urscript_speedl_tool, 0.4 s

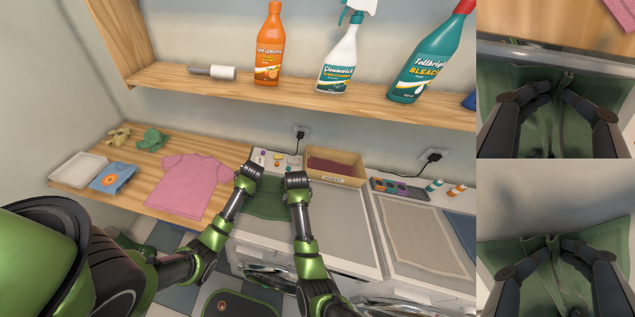R 231 736 437, -1 100 0, -33 0 -94, 16, tips 0 -16 145, 12 17 146, -12 17 146. L 66 735 483, 0 100 0, 21 0 98, 16, tips 0 18 145, 12 -16 146, -12 -16 146. Base. Camera 757, 0 73 69, 100 0 0

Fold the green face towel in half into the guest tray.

speedl(in_tool([-0.001, 0.005, -0.053, 0.00, 0.00, 0.00]), a=5) # right
rq_move(197) # right
set_thumb([0.000, -0.006, 0.000]) # right
set_index([0.000, 0.002, 0.000]) # right
set_middle([0.000, 0.003, 0.000]) # right
speedl(in_tool([-0.001, -0.005, -0.052, 0.00, 0.00, 0.00]), a=5) # left
rq_move(196) # left
set_thumb([0.000, 0.003, 0.000]) # left
set_index([0.000, -0.005, 0.000]) # left
set_middle([0.000, -0.005, 0.000]) # left
set_base([0.000, 0.000, 0.000])
